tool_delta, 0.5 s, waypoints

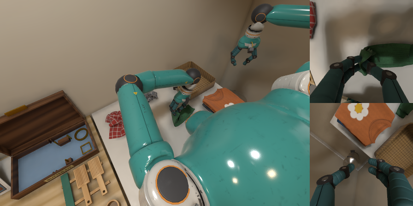R 414 513 644, 2 100 0, -97 1 23, 32, tips 0 -25 145, 12 24 147, -12 24 147. L 64 671 450, -29 94 -15, 86 33 39, 0, tips 0 10 146, 12 -6 147, -12 -7 148. Base. Camera 1545, -6 79 61, 100 8 0

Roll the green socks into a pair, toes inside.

R500500500500500500499t500500500i500500500m500500500 L499544524536493483500t500486494i500511495m500513494 B500500500
